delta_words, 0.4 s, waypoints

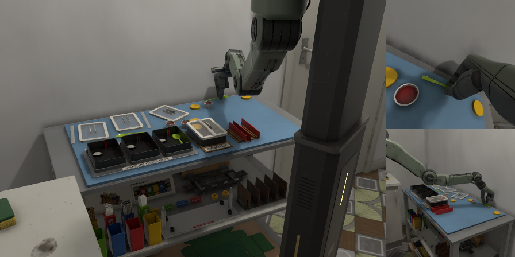R 141 735 1845, 0 100 0, -26 0 97, 0, tips 19 44 149, 22 65 151, 8 53 87, -13 48 77. Base. Camera 1599, 0 45 89, 100 -1 0

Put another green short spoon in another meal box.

R right 1 up 112t500503499i500496499m500500500r500500500
